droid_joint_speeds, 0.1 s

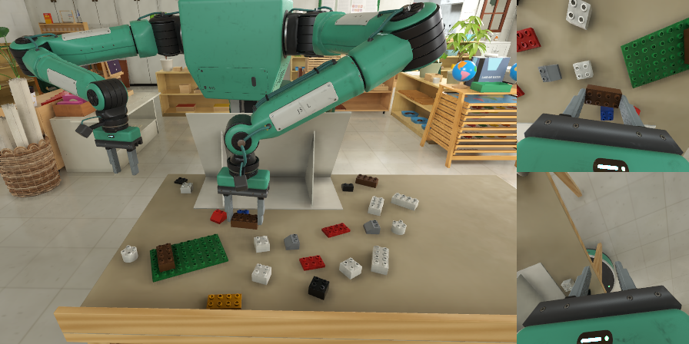R joints 80 53 -99 124 -105 80 70, 451 -219 847, 0 0 -100, 4 -100 0, 46. L joints 93 34 -120 107 83 -62 78, 523 151 796, 0 0 -100, 7 -100 0, 62. Torso joints 616. Base. Camera 1081 336 1211, -86 -23 -45, -25 97 -1

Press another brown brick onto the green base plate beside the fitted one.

[0.00, -0.01, 0.00, 0.01, 0.02, 0.02, 0.01, 0.58, -0.04, -0.17, 0.11, -0.26, 0.14, 0.00, -0.80, 0.55, 0.000, 0.000, 0.000, 0.00]
